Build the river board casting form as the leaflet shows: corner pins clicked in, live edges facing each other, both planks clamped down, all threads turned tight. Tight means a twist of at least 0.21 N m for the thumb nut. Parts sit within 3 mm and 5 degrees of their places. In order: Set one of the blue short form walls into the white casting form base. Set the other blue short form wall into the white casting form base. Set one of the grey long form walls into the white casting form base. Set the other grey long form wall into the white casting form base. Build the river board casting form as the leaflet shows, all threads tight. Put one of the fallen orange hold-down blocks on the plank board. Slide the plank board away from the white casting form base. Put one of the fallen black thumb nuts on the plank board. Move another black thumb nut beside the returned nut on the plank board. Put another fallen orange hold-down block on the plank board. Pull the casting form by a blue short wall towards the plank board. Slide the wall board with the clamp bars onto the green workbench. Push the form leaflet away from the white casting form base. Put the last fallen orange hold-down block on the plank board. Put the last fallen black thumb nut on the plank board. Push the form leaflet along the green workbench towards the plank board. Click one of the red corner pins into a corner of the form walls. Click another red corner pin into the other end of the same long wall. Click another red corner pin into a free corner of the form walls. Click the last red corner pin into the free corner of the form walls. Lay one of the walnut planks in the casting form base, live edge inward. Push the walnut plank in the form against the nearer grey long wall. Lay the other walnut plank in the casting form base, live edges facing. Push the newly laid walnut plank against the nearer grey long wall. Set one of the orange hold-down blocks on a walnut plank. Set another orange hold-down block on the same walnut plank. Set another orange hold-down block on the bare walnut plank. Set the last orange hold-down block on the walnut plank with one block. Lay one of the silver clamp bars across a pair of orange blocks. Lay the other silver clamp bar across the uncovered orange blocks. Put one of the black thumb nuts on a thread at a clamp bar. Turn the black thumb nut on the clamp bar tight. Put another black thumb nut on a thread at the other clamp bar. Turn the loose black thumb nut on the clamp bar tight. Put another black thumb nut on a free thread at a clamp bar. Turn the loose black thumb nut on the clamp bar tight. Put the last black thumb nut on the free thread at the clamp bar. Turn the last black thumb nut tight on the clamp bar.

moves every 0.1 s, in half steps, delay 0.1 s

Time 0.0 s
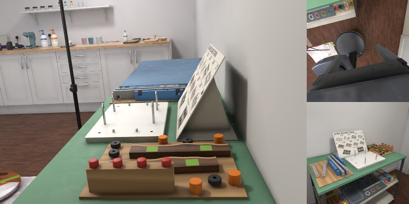C517 R361539404500600500497500400110e315440462

hold
B503503499
B510510497
B520519494
B530527490
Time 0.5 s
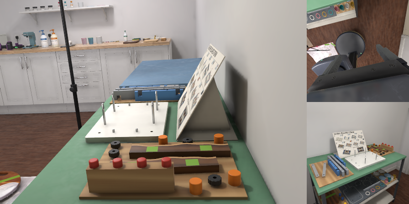C517 R362539405500600500497500400110e316440463

B538534488
B542539486
B543541486
B544541486
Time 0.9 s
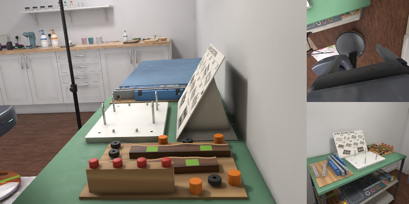C517 R379539418500600500493500400110e332440476

B542538487
B536532488
B528526491
B519518494
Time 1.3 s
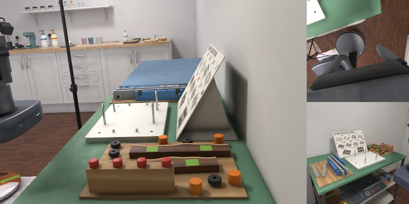C517 R395539431499600500489500401110e351440491

B510509497
hold
hold
hold
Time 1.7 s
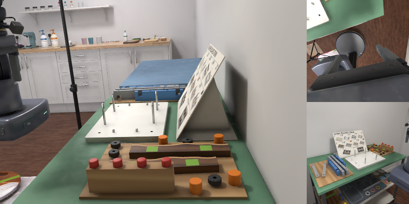C517 R398539433500600500488500401110e357440495

hold
R512504506500500500460
R529508513500500500460
R552514525500500500460
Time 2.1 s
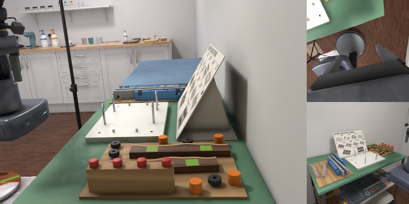C517 R400540434500600500488500401102e357440495

R574518536500500500460
R587522545500500500460
R590524552501500498460
R590526556501500498460
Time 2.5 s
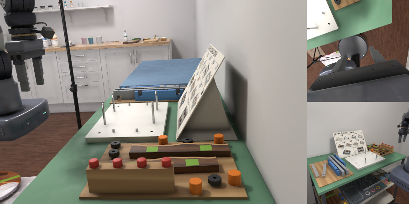C517 R416544443499600500488500401066e362440491

R589524558501500498467
R589524562
R585524567
R581522569
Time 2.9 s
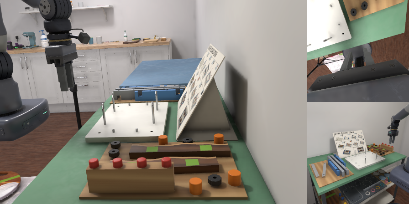C517 R436549456499600500488500401030e373442487

R580522571
R577522576
R574520579
R570520582
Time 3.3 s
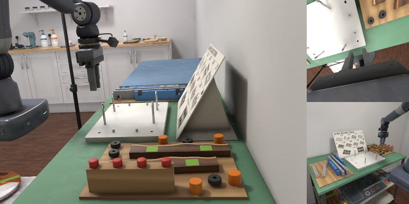C517 R453554472499600500488499401029e385445488

R569520583
R564518585
R560518588
R555518589
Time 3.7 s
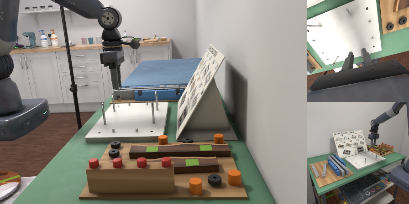C517 R468559491499600499488499401029e398450493

R554516591
R550516594
R548516597
R545514596
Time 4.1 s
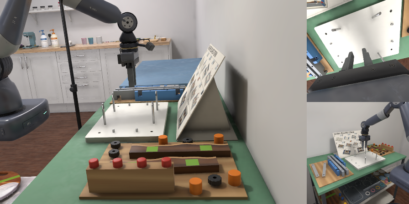C517 R480563512499600499488499401029e409456501

R542514596
R540514595
R541514598
R542514596
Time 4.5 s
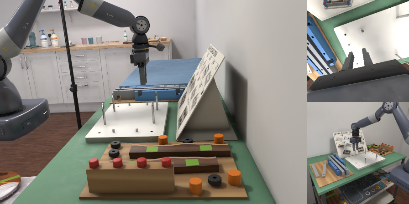C517 R489567533500600499488499401029e417465512

R542514596
R540514595
R540516595
R537524585
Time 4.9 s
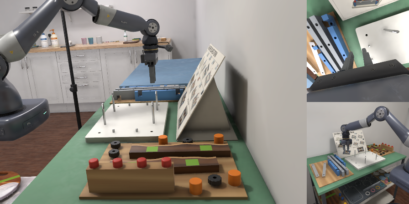C517 R499570555500600499488499401029e425478523

R531530570
R520530544
R508526520
R501514503
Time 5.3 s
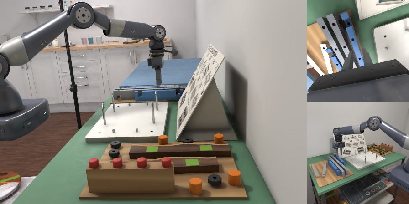C517 R505577569500600499488499401029e432494532

R498506499
hold
R498498499
hold
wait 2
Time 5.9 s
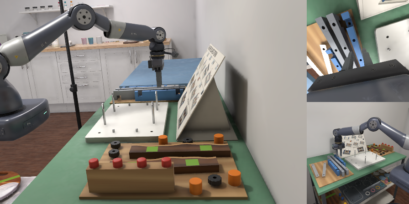C517 R505579569500600500488500401029e432495533

hold
R497496496
R496494495
hold
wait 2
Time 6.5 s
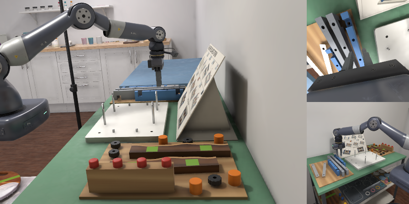C517 R505578569500600500488500401029e432494533

R498508499500502500500
R499516502
R501524503
R501530503
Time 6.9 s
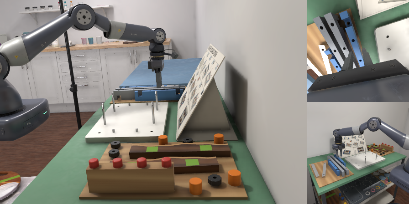C517 R505580569500600500487500401029e432496533

R499534502
R497534501
R496526498
R497516496
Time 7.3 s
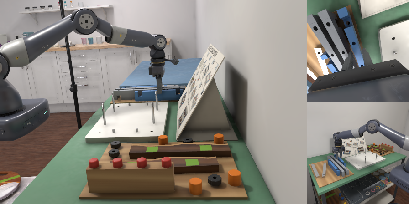C517 R505588570500600500487500401029e434500534

R499508497
R498504499
R498500499
hold
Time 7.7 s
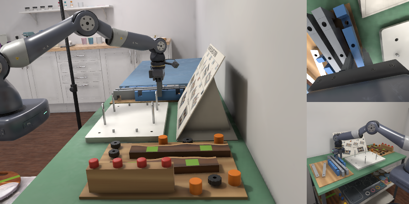C517 R505590569500600500487500401029e434501534

hold
hold
R498496499500500500471
hold
hold
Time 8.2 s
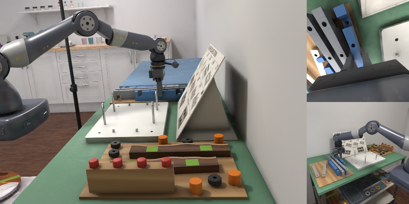C517 R505590570500600500487500401020e434501534

hold
R496492498
R496480498
R497456496
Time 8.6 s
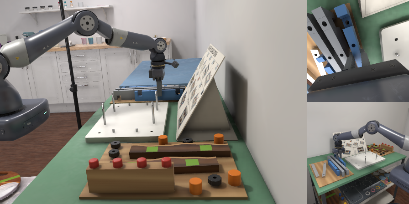C517 R505590569500600499487499401020e434501534

R497434492
R492422476
R484422453
R475436431
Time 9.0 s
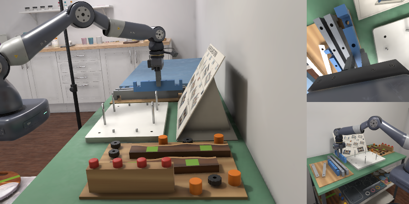C517 R504576566500600500487500401020e432493532

R472448415
R469460407
R467472404
R468478402
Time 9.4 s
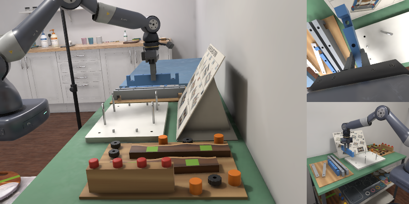C517 R498566548500600500487500401020e425476522

R467482399
R467486399
R465488398
R466488401
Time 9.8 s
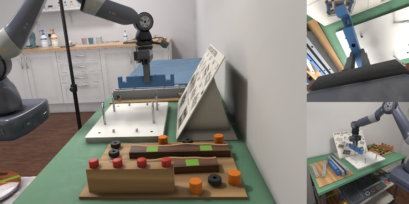C517 R491563526500600500487500401020e419466511

R467488399
R468492402
R468496402
R468500406
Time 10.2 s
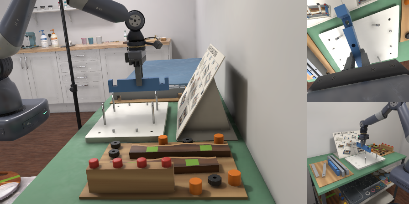C517 R485561505500600500487500401020e413459500

R468504406
R470512410
R473520414
R474528421
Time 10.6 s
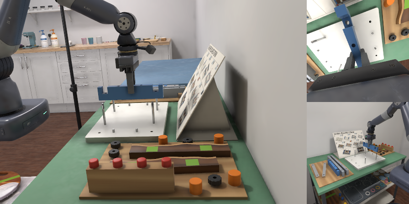C517 R479563487500600500487500401020e409456492

R476540429
R479552442
R485560459
R491556475
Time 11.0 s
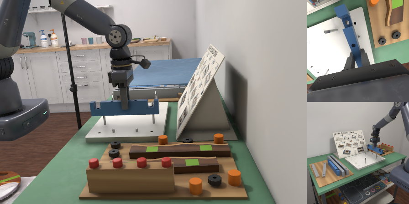C517 R474574470500600500487500401020e411458484

R495540488
R497522496
R498508499
R498502499
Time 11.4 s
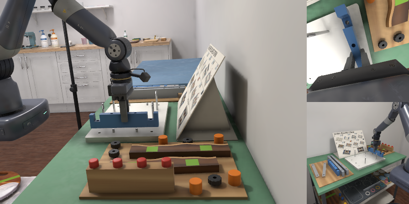C517 R473582468500600500487500401020e415462482

hold
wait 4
R499498502
hold
R497498501
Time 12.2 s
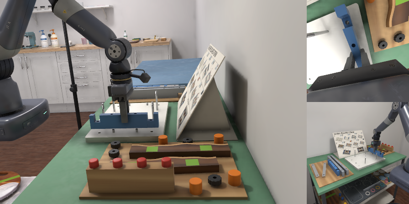C517 R473582468500600500487500401020e416463482

hold
hold
R497502501
R497506501500498500500
R498510499
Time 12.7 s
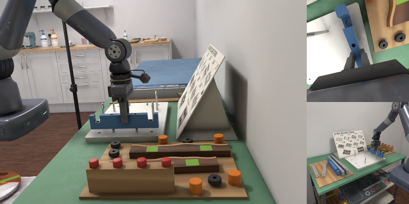C517 R473583468500600500488500401020e416463482

R498510499
R502508496
R504508493
R503506495
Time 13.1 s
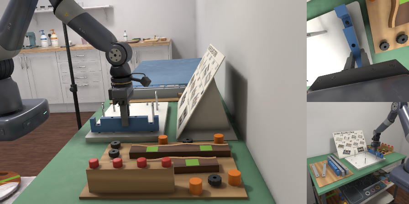C517 R473586468499600500488500401020e417464481

R503504495
R502504496
R501502498
hold
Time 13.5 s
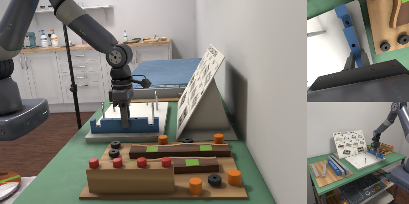C517 R473587468499600500488500401020e418465481

hold
R501502498500500500510
R501502498500500500508
R499500497
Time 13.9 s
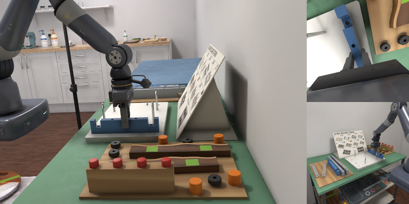C517 R473587468500600500488500401028e418465481

hold
R498490499
R497478501
R498462504
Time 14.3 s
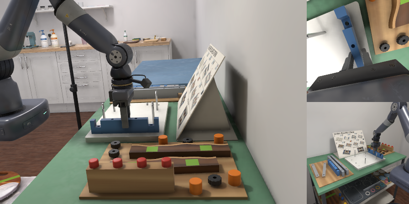C517 R473586467500600500488500401028e418465481

R498448508
R502446526
R504460556
R508474585
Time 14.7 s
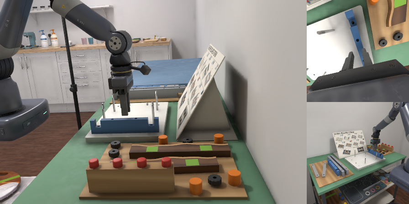C517 R474576472500600500488500401028e413460483

R509488599
R508496606
R509498608
R510498611
